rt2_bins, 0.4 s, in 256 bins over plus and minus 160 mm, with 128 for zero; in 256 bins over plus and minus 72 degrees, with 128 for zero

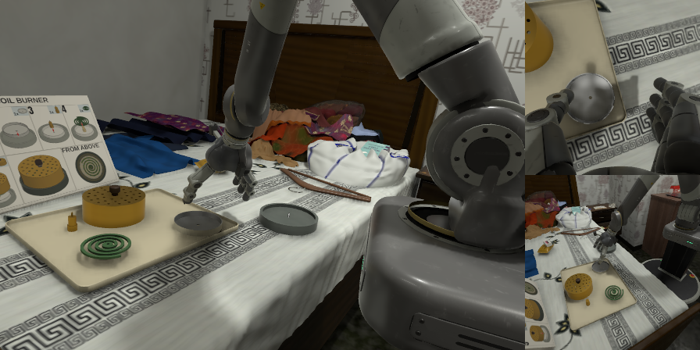R 551 -325 94, 33 -33 -88, -59 -80 8, 135, tips 0 -80 176, 30 78 178, 0 78 178, -30 78 178. Base. Camera 181 500 413, 28 -92 -28, -94 -32 12

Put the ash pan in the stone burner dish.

0 142 143 125 128 128 108 29 128 128 128 128 128 128 128 128 128 128 128 128 128 128 128
